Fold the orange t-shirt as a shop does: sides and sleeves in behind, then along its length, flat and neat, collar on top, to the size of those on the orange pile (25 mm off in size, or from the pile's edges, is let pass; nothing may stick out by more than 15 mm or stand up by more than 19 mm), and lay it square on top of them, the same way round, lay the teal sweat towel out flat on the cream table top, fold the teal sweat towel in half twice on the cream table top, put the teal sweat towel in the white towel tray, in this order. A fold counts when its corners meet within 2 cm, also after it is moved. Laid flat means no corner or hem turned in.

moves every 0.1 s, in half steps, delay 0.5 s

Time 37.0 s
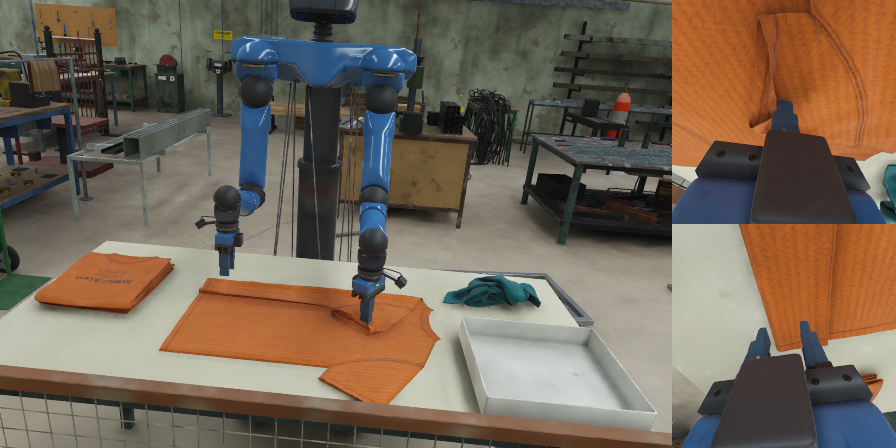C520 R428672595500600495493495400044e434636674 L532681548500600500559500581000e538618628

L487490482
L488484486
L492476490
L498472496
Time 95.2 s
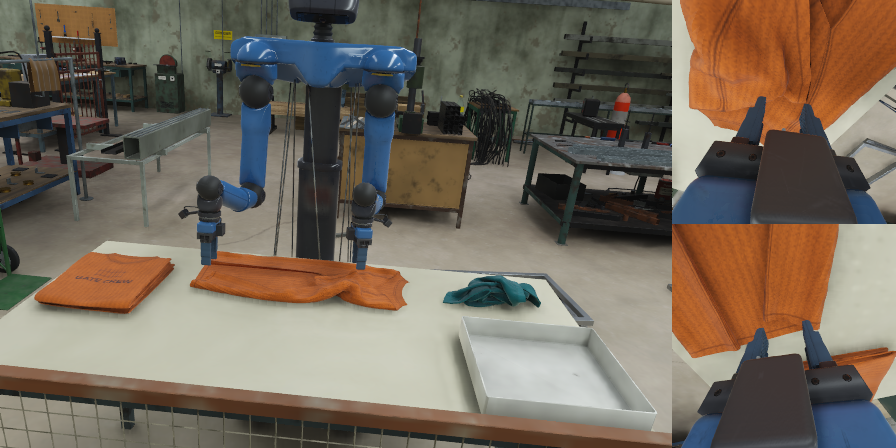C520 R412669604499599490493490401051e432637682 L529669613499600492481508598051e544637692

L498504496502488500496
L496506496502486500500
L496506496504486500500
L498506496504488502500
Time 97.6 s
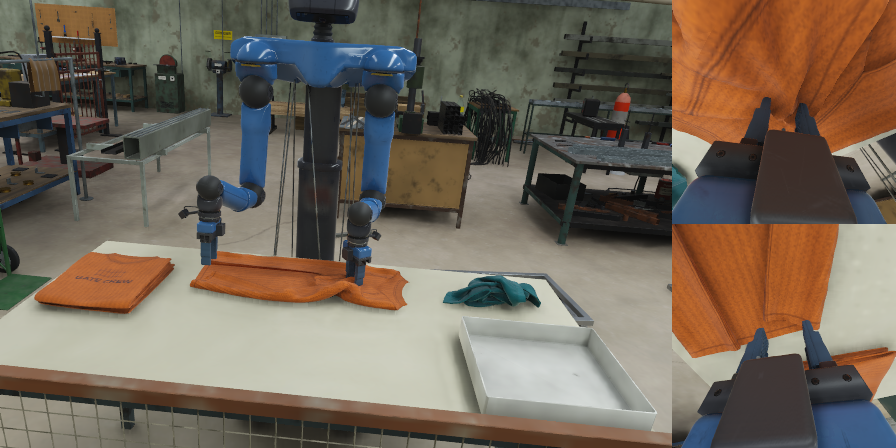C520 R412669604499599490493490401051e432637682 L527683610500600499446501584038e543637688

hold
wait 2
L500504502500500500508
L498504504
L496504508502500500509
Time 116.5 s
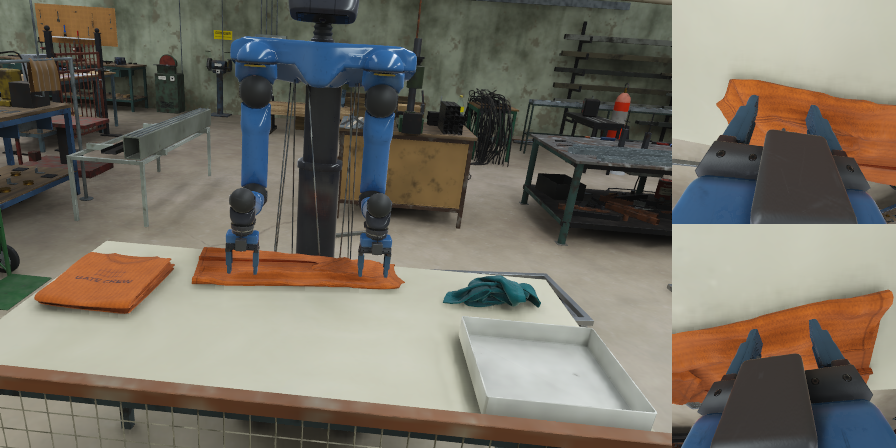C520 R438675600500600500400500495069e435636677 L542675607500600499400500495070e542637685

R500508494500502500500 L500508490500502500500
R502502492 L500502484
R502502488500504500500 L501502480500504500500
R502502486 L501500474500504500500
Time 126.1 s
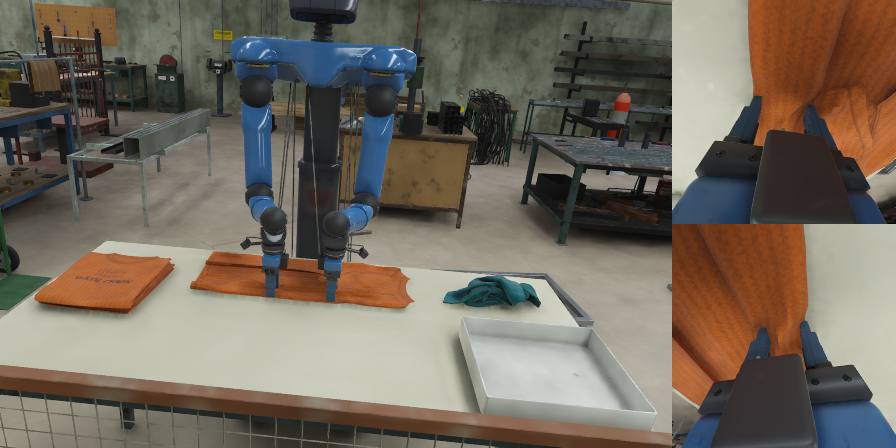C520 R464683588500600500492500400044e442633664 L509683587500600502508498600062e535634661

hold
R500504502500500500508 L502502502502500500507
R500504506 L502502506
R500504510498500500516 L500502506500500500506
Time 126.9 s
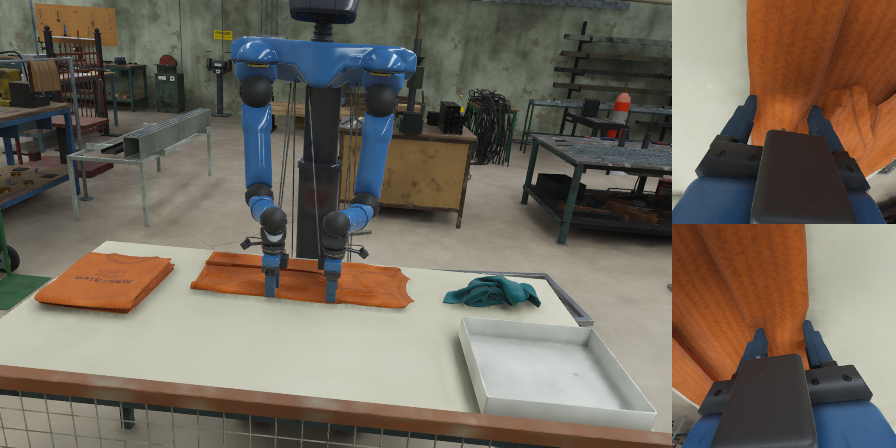C520 R464683588500600501492501400052e442633664 L509683588500600503508497600074e535634661

R500504510 L502502508
R500504510 L502502508
hold
hold
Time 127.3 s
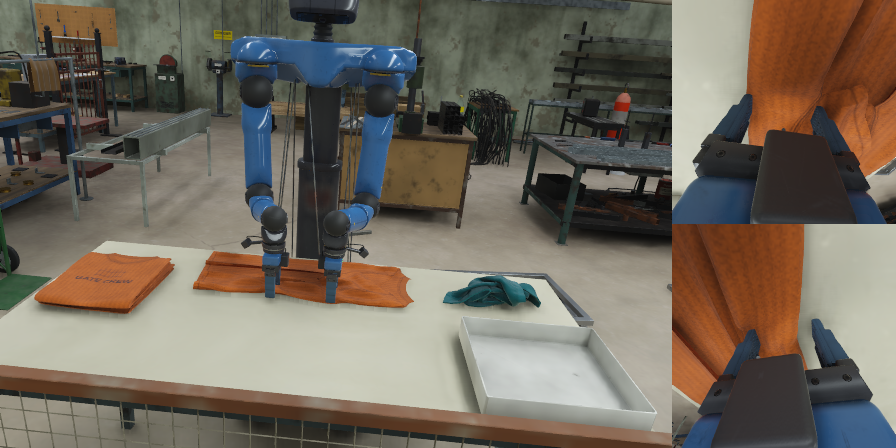C520 R464683590500600500492500400075e442633666 L509683589500600502508498600086e535635663

hold
hold
hold
R498492502 L500492502
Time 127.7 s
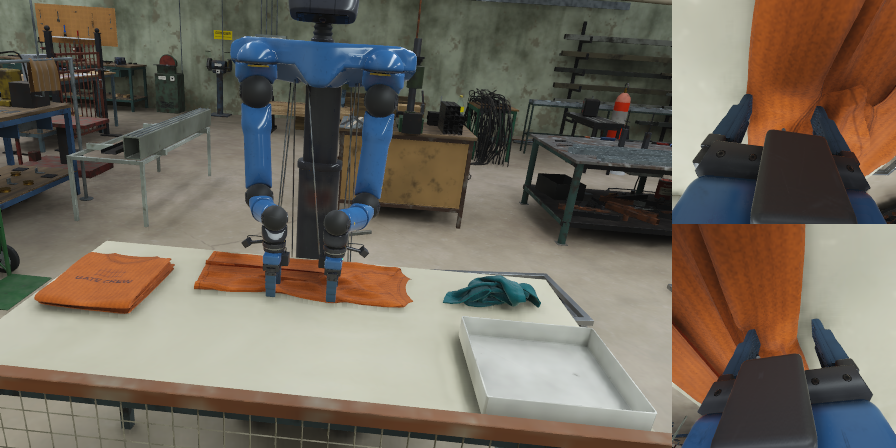C520 R464683591500600500492500400075e442634667 L509683590500600502508498600086e536635664

R498480502 L500482502498500500497
R498474500498500500497 L500476500496500500500
R496470500496500500494 L502472500494500500490
R488468502494500500500 L506470500494500500491
R480470505494500500500 L512472500494500500486
R472472507494500502496 L520472499492500500500
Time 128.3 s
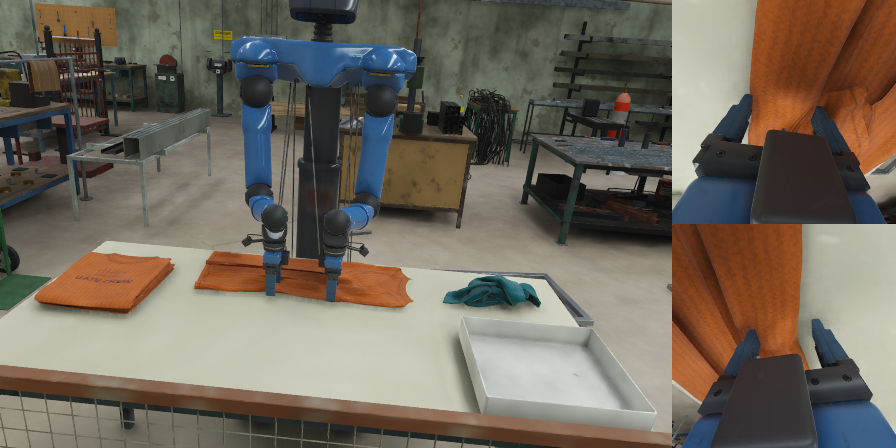C520 R464681592500600500492500400076e442634668 L509682591500600502508498600086e536635664

R464476509494500502493 L526474501492500500488
R458480511494500500500 L530478501494500500500
R456484513494500500497 L532482501494500500490
R458490511494500500500 L530486501
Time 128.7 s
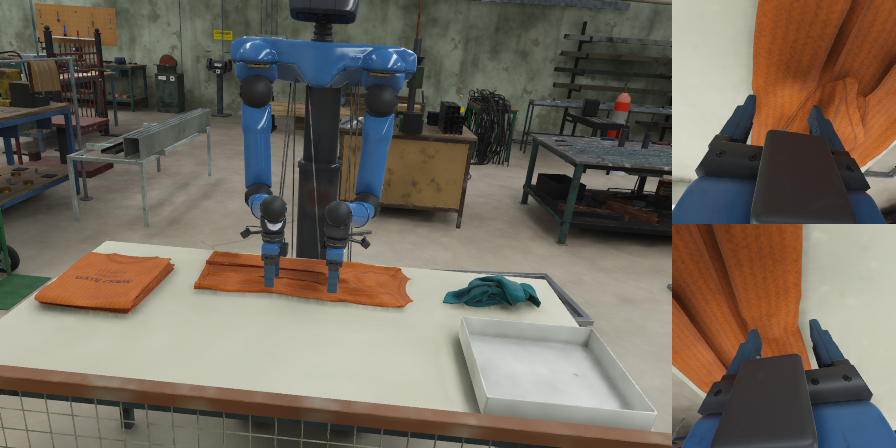C520 R461675592500600496492496400070e441634669 L511675590499600497508503600076e536635666

R464494511 L526490501496500500500
R480496505498500502500 L516494500
R494500502
hold
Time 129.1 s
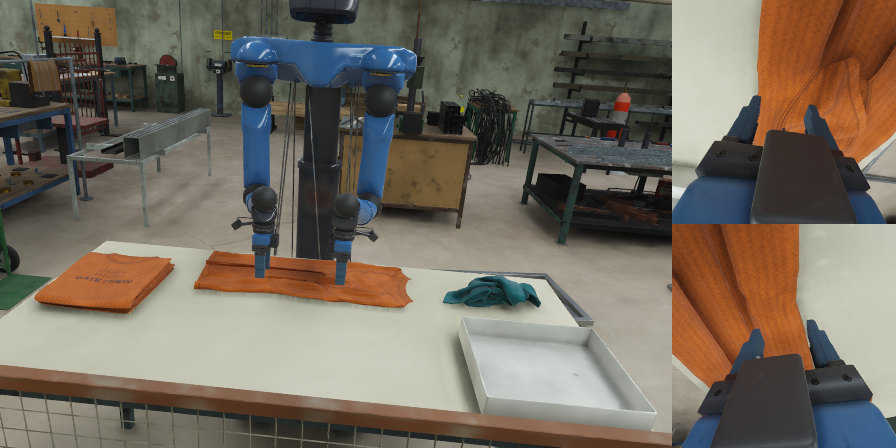C520 R453670594500600492492492401060e438635674 L517670590499600492508508599060e538636669

hold
R510500494502500500495
R518502489502500500487
R524504487504500500500
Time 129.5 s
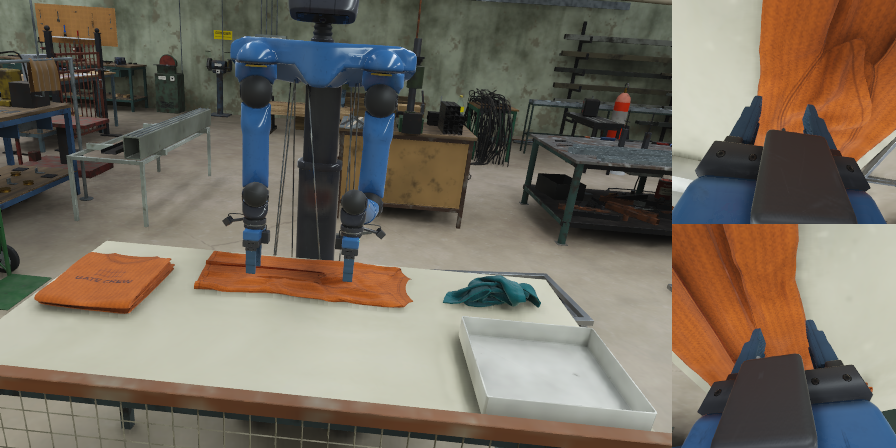C520 R448669596499599490492490401060e437636677 L521669591499599490508510599060e539636670

R526504485504500498483
R528508485506500498500
R528512485506500500490
R526514487506500500500
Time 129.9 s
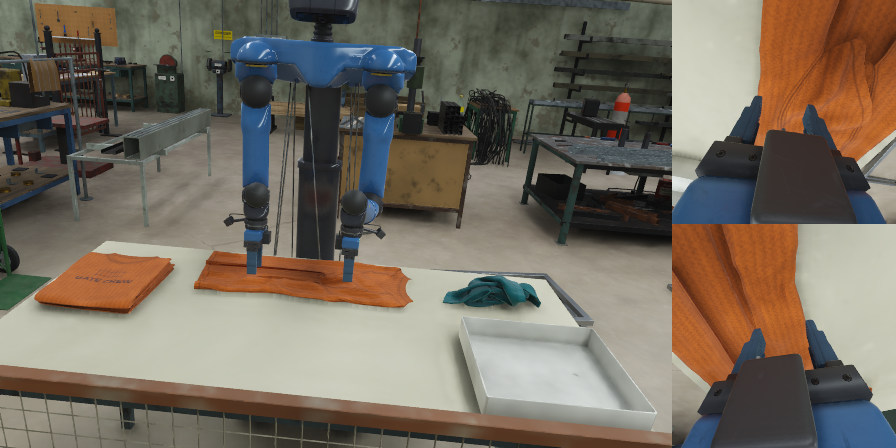C520 R449669595499600490492490401060e437636676 L521669591499599490508510599060e539636670

R522514489506500500490
R518516491506500500500
R514518494504500500500
R508522498504500498500
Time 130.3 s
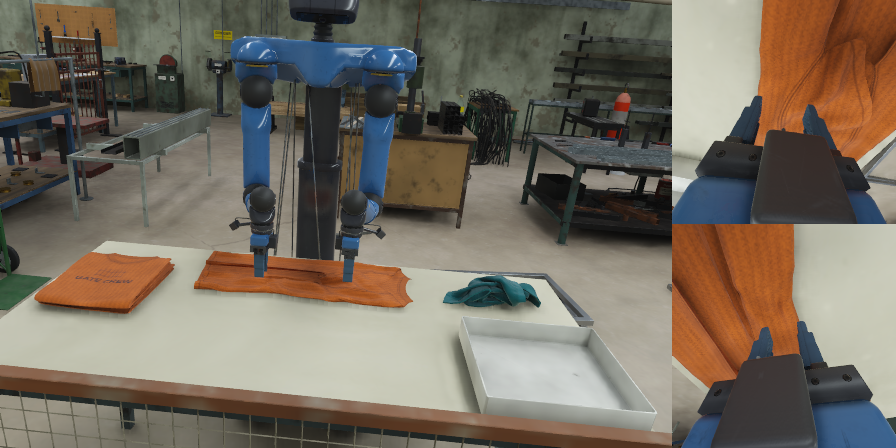C520 R456672591500600495492495400027e439634670 L521669591499599490508510599060e539636670

R504524500502500498497
R502524498
R500524500
R500522500
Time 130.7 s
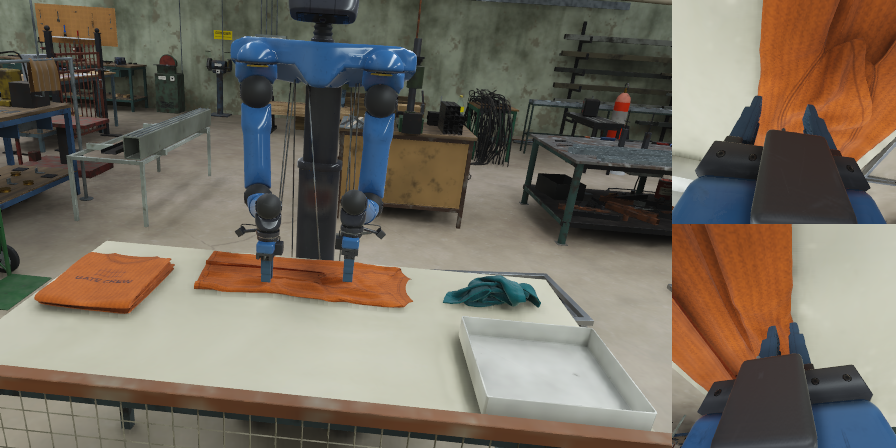C520 R460675589499600499492499400017e441633666 L521669590499599490508510599060e539636670

R500518500
R500510494
R500504488
R500502486
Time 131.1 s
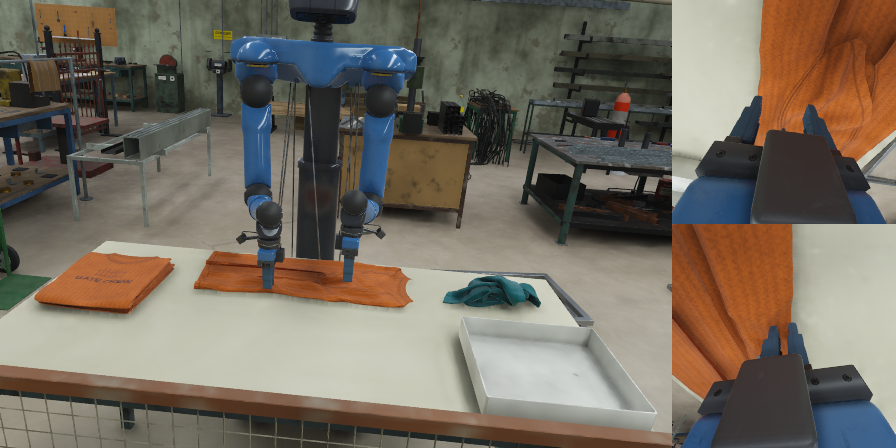C520 R460681589500600500492500400014e441633666 L521669591499599490508510599060e539636670

R500502484
R499500482
R497500482
R498502488
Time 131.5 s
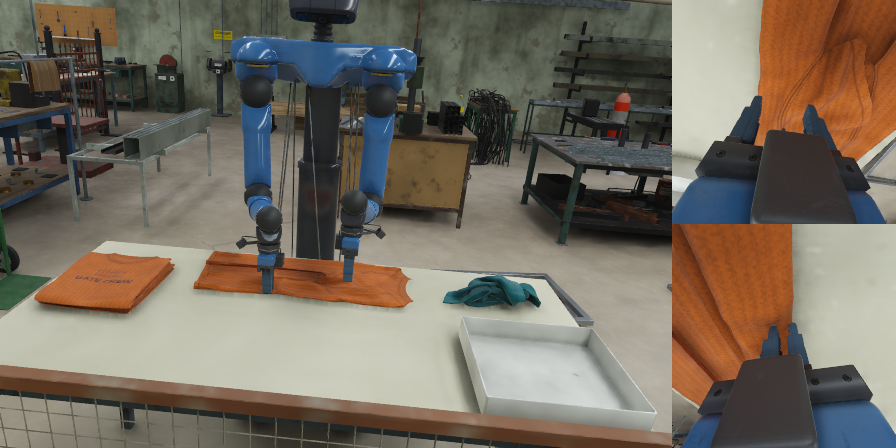C520 R460683588500600500492500400014e441633665 L521669591499599490508510599060e539636670

R500500494
R500490496
R500478498
R500476500498504500500
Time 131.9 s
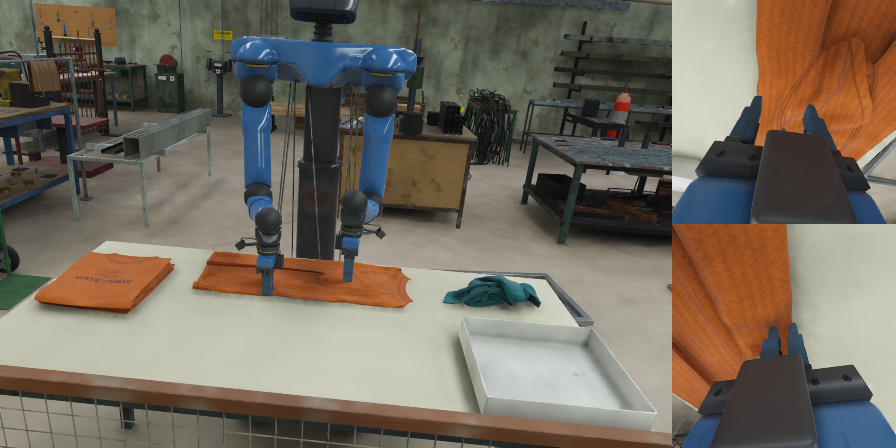C520 R460683584500600500492500400014e442632662 L521669591499599490508510599060e539636670

R498478502498508500504
R496480502498510500500
R492480504498514500508
R486480508498516500500
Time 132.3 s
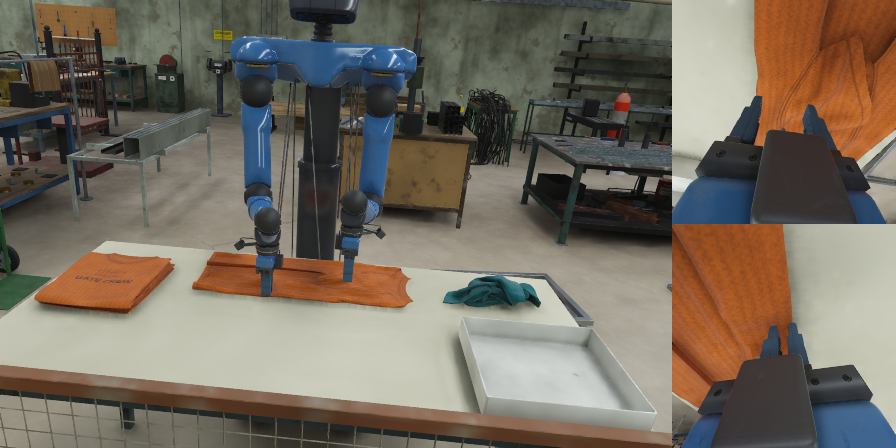C520 R460681583500600500492500400014e442632661 L521669591499599490508510599060e539636670

R482480511496518500503
R476482513496518498500
R469484517496518498504
R463484521496520500500
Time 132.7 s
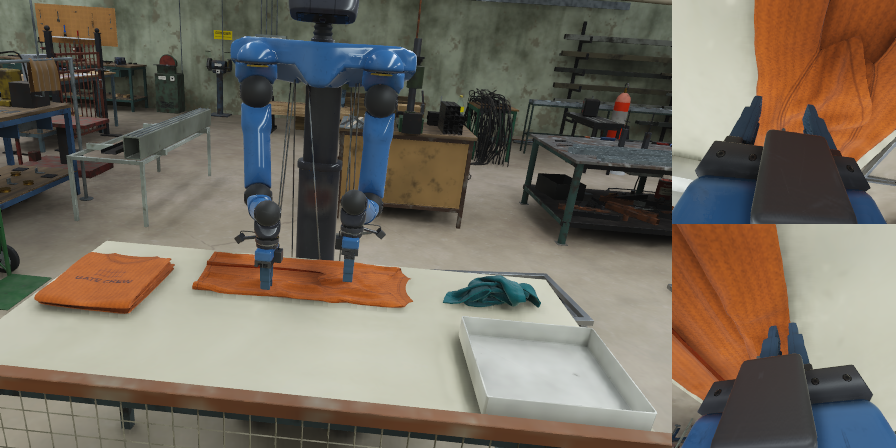C520 R459676584500600498484498401022e441632662 L521669591499599490508510599060e539636670

R459486525498520500503
R457488527498518500500
R453490529496518500503
R449492530496518500500
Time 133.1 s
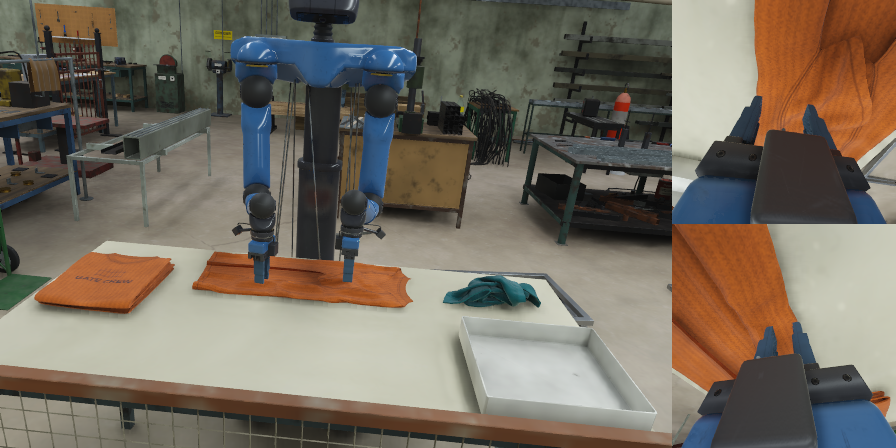C520 R454672587501600495471496404029e439633666 L521669590499599490508510599060e539636670

R449494530498516500503
R451496530498514500500
R455498529498512500500
R459498525498510500500
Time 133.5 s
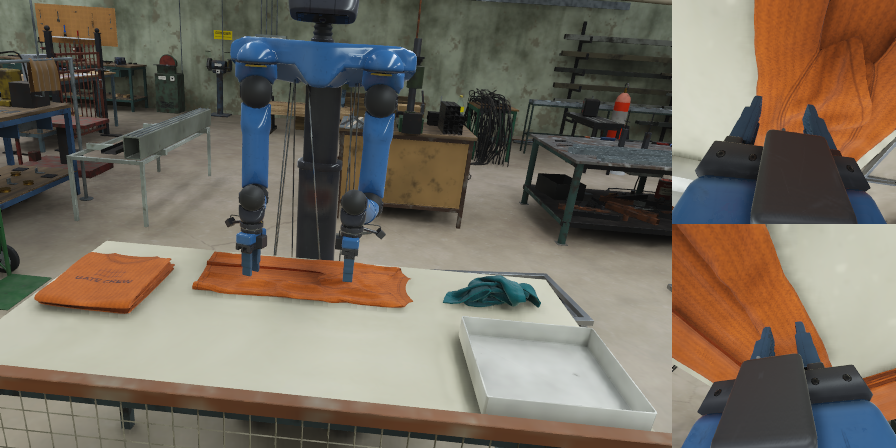C520 R445670592500600493459494409035e437635671 L521669591499599490508510599060e539636670

R465500521498510500500
R480500513
R494500504
L500500500
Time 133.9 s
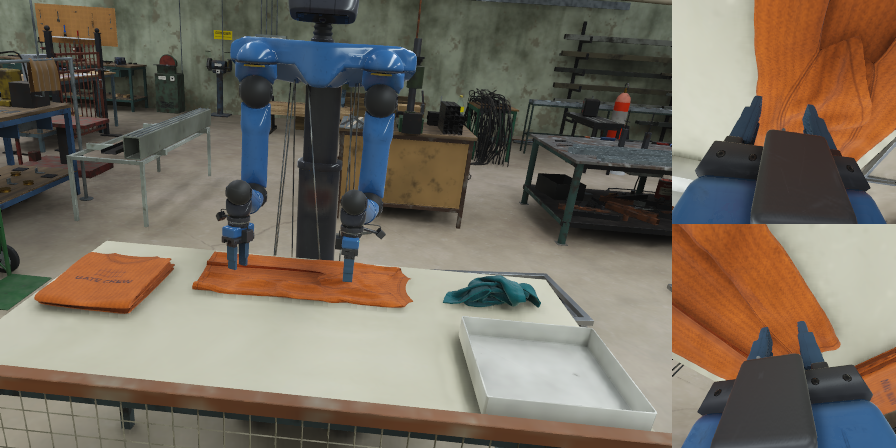C520 R434669599500600491448492415038e435636679 L521669591499599490508510599060e539636670

hold
R500498500 L496500500
R496498506500506500500 L482500503
R490500510500510498503 L468500505500500500497
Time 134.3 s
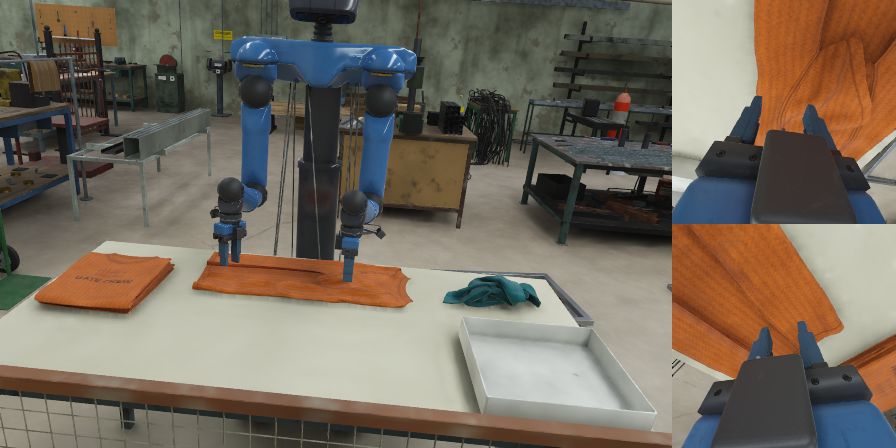C520 R428669602499599490444491418038e434637684 L521669591499599490508510599060e539636670

R488500516500514498500 L456500507
R487500518500516498500 L450500508
R485500520500518498500 L446500508502500500496
R485500520500520498500 L444500508502500500495
R485500522500522498500 L444502510502500500500
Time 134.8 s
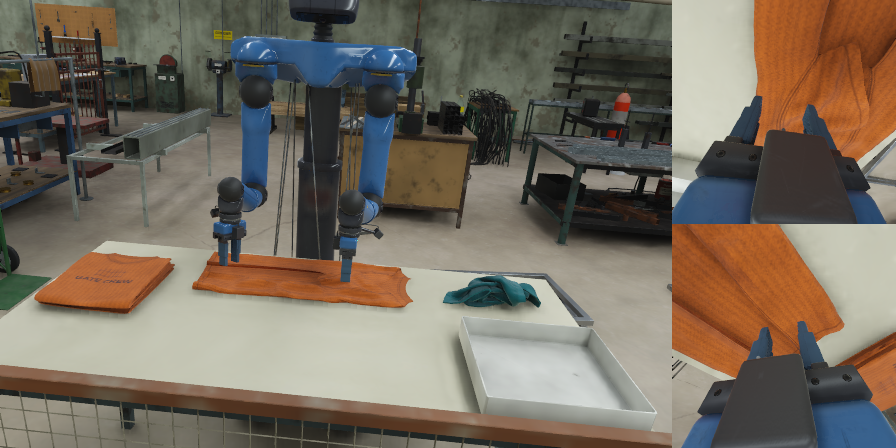C520 R427669603499599490440491420038e434637684 L517669591499599490508510599060e538636670

R483500525500522498500 L444502508502500500497
R481498527500524498500 L444504508
R479500527500526498500 L446504508502500502497
R481500527500526498500 L450506508
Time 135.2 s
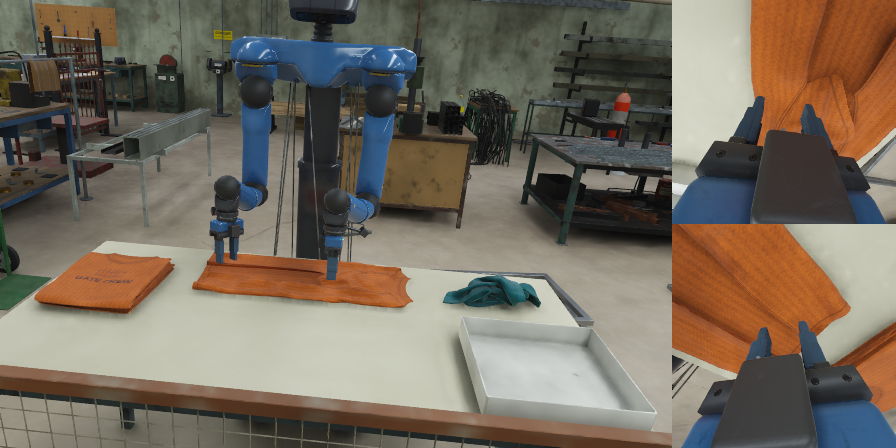C520 R424669608500599490430492429041e434637688 L505669593500600491508509599052e536636668

R481500529500526498500 L454506507502500500497
R479500529500526498500 L458508507
R479500529500526498500 L464508505502500500497
R479500527500526498500 L472508505
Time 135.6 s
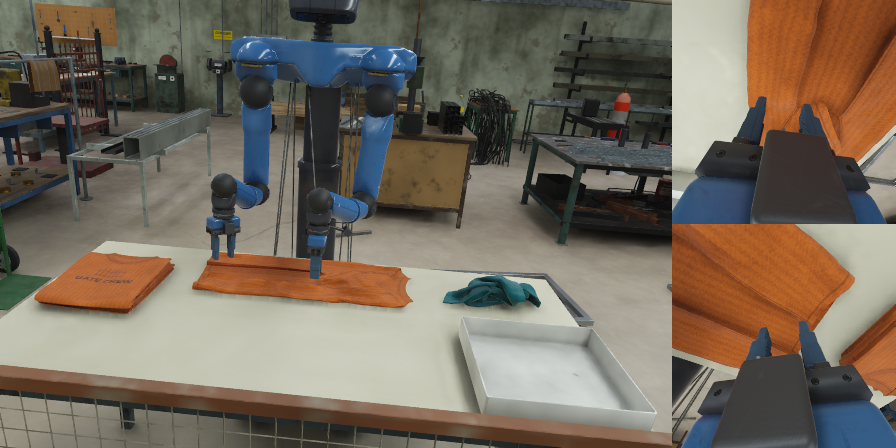C520 R420668613499599489418493443041e435637693 L493670594500600492508508599046e532635665

R481498527500524498503 L478508503502500502497
R483500527500524498500 L484510502
R483500525500524498500 L490512502
R483500523500522498500 L494514502502500500500
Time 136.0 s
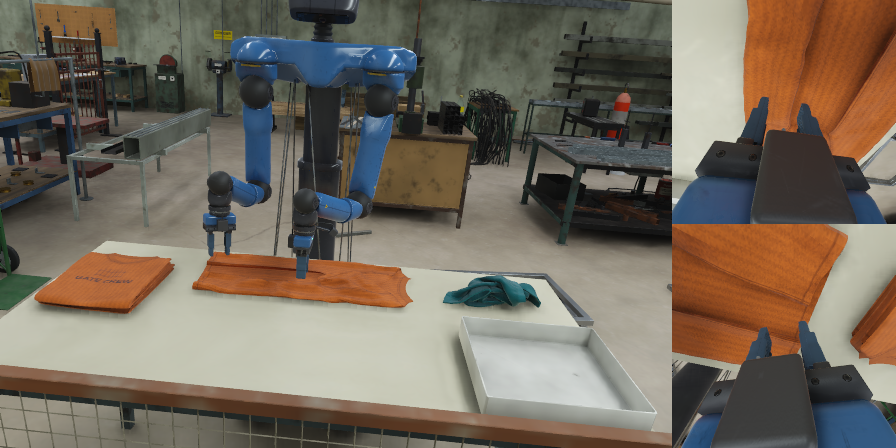C520 R416669620499599489408495461041e437637698 L484672596500600494508506600040e528634663

R485500522500520498500 L498516500
R485500520500518498500 L500522500
R487498518502516498500 L500530500502500500497
R488498516502514498500 L500530500
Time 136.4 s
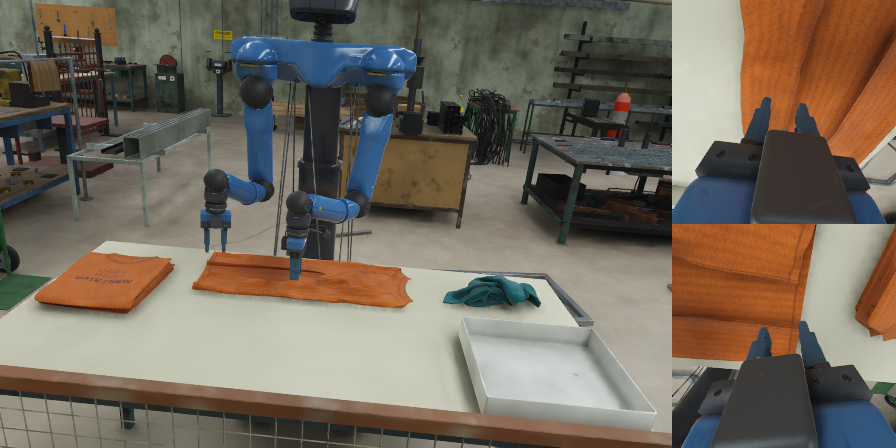C520 R411669625499599489402497479041e439636702 L480674596499600494508506600037e527633662

R490500512500512500500 L500526500
R494500506500508500500
R498500502 L502504502
L500500500
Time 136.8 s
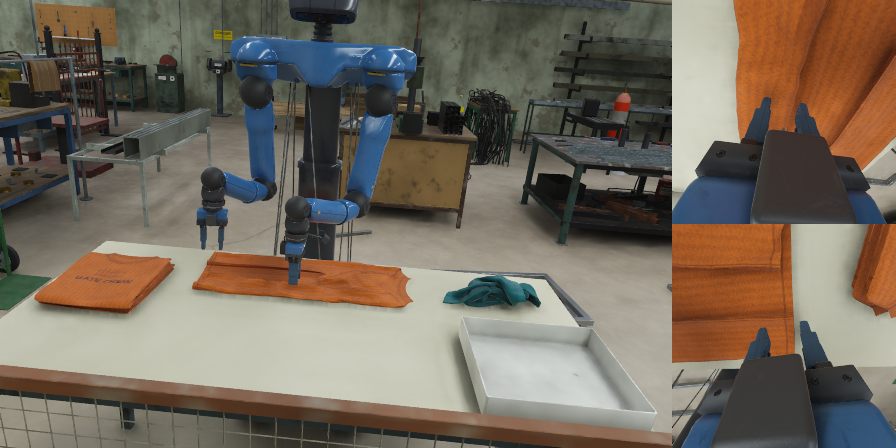C520 R408668630499599490400499493044e441636704 L480680596500600496508504600037e527633662

hold
hold
hold
L500500500500500500497
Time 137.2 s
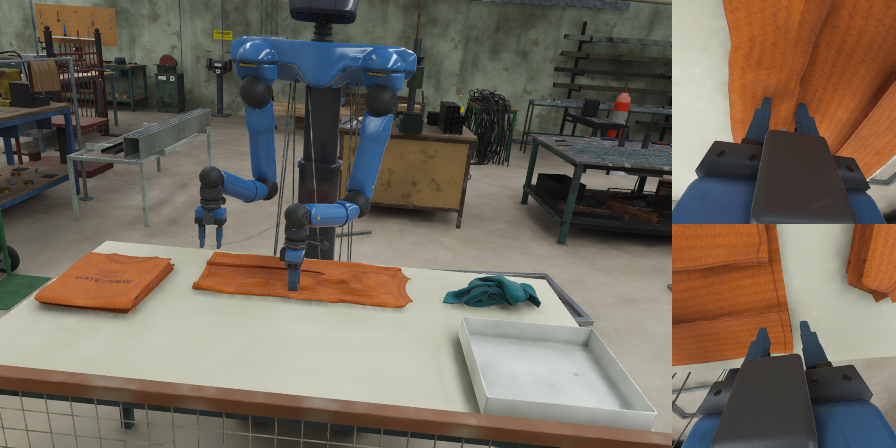C520 R407669631499599490400499499044e442636705 L480683597500600496508504600034e527633662

hold
hold
hold
L500500500500500500497
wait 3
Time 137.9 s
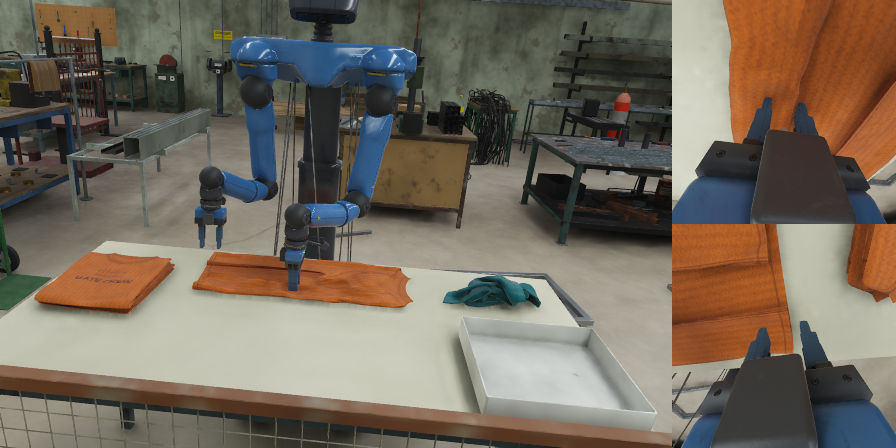C520 R407669631499599490400499499044e442636705 L480683596500600496508504600034e527633662

L500500500502500500497
L500500496
L500500494500500500497
L500500494
L500500496500500500497
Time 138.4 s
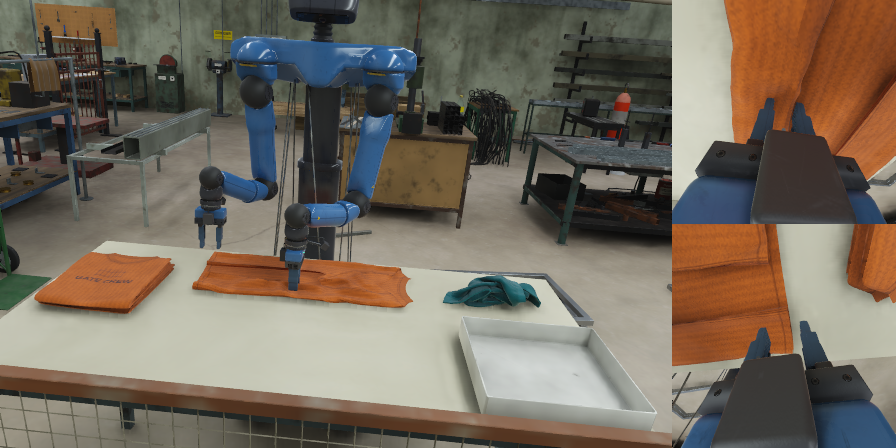C520 R407669631499599490400499499044e442636705 L480683596500600496508504600029e527633662

L500500494
L500500494500500500497
L500500494
L500500494500500500497
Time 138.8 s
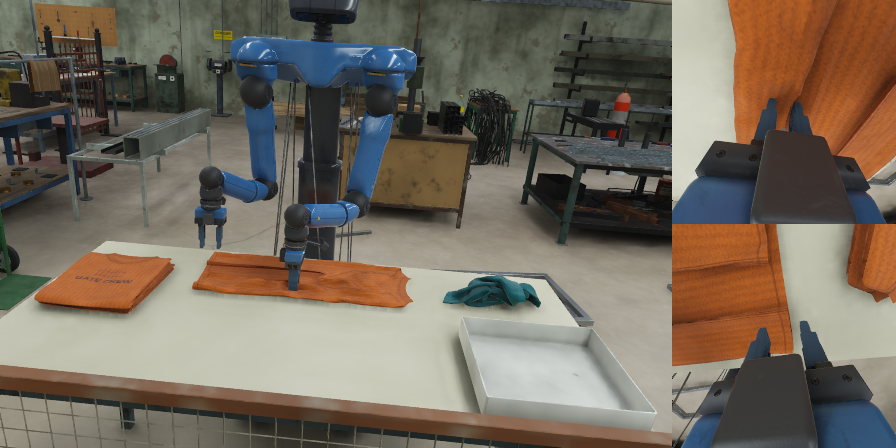C520 R407669631499599490400499499044e442636705 L479683595500600497508503600023e527633661

L500500492
L500500492500500500497
hold
L500500498500500500497
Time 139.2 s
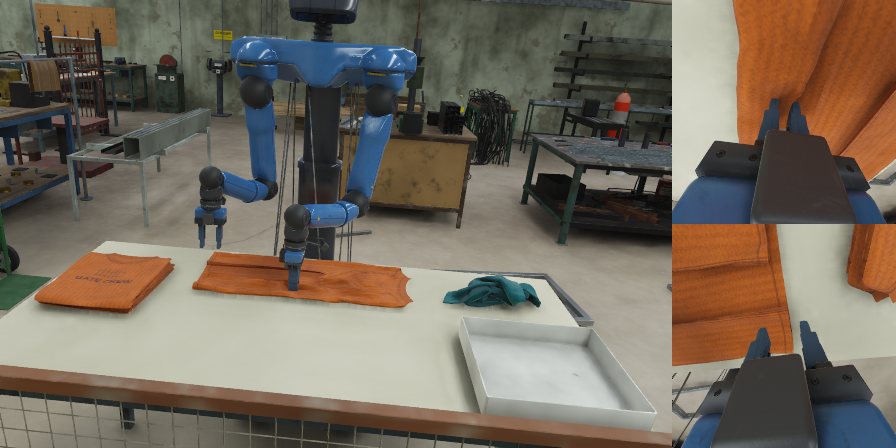C520 R407669631499599490400499499044e442636705 L479683594500600497508503600017e526633661

L500500500
L500500502500500500497
hold
hold
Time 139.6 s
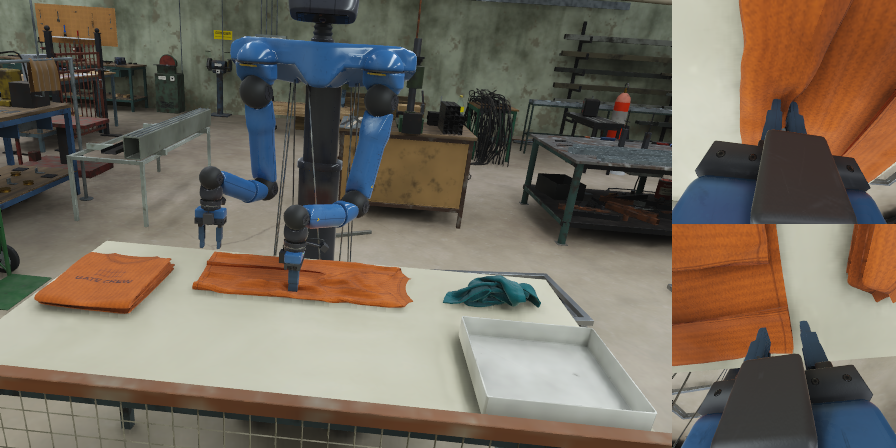C520 R407669631499599490400499499044e442636705 L479683593500600497508503600011e526632659

hold
hold
L500494502500500500507
L500486506
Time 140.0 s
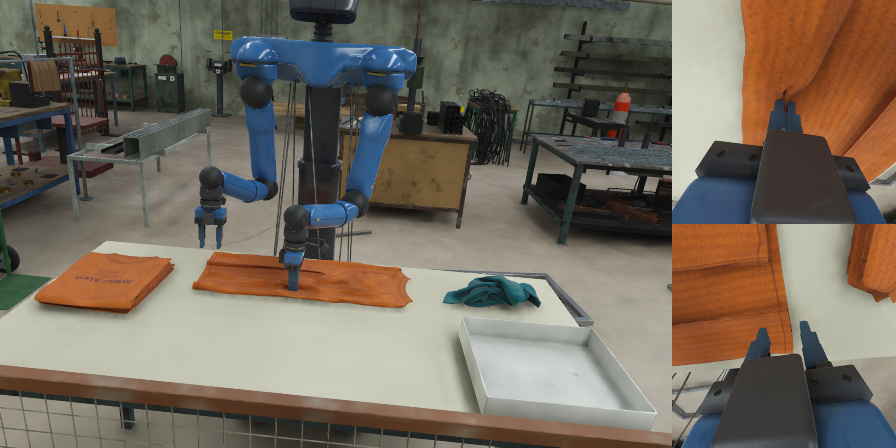C520 R407669631499599490400499499044e442636705 L479683593500600497508503600004e526632659

L502484512
L503486518
L501490520
L501496520
L501504518
L500510514
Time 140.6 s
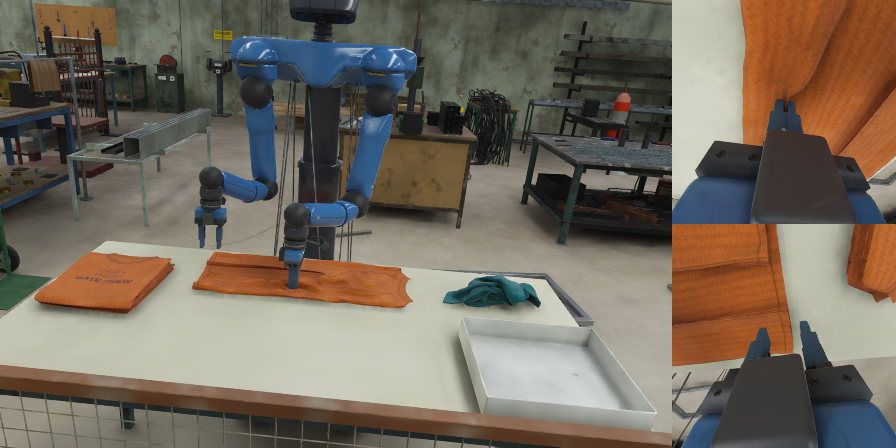C520 R407669631499599490400499499044e442636705 L479681594500600497508503600004e526633660

L500510510
L502506506
L502504502
L500502500
